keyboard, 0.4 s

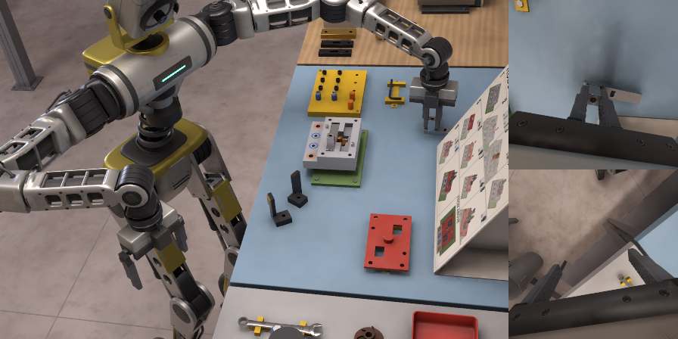R -307 988 898, 0 100 0, 68 0 73, 110. L 327 1104 1412, 0 100 0, 94 0 -35, 18. Base. Camera 2017, -8 65 76, 99 12 0

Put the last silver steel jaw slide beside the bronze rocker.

L> a1 r22 x18
